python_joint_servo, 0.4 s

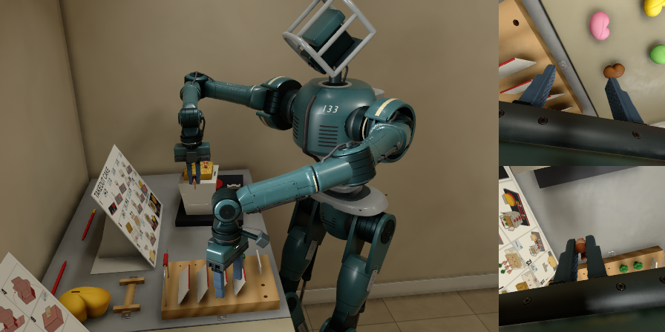R joints 108 65 -109 120 -85 83 3, 385 -270 211, 0 1 -100, -78 62 0, 12. L joints 94 20 -111 57 -76 76 143, 600 166 151, 0 -1 -100, 95 32 0, 68. Torso joints 437. Base. Camera 1170 904 836, -61 -70 -38, -75 66 -2
right.servo_j([1.879, 1.131, -1.904, 2.103, -1.483, 1.453, 0.049])
right.gripper.move(0.012)
left.servo_j([1.642, 0.347, -1.931, 0.989, -1.318, 1.327, 2.495])
left.gripper.move(0.068)
torso.move(0.437)
base.move(0.000, 0.000, 0.000)

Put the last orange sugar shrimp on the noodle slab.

right.servo_j([1.967, 1.493, -1.851, 2.304, -1.463, 1.634, -0.059])
right.gripper.move(0.011)
left.servo_j([1.642, 0.347, -1.932, 0.990, -1.319, 1.326, 2.495])
